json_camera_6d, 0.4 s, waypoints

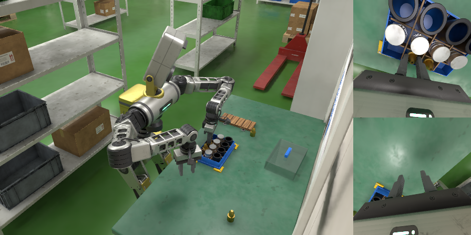R 45 235 1275, -1 82 57, -94 18 -27, 44. L 182 122 1596, -1 82 57, -36 53 -77, 21. Base. Camera 1059, 1 -82 -57
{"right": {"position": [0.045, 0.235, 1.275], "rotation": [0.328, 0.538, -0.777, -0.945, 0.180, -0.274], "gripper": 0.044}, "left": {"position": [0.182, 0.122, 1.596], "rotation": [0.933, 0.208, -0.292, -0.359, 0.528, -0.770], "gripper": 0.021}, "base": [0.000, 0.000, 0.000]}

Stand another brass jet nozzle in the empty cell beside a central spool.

{"right": {"position": [0.045, 0.235, 1.275], "rotation": [0.328, 0.538, -0.776, -0.945, 0.179, -0.276], "gripper": 0.044}, "left": {"position": [0.182, 0.122, 1.597], "rotation": [0.933, 0.209, -0.293, -0.359, 0.529, -0.769], "gripper": 0.038}, "base": [0.000, 0.000, 0.000]}
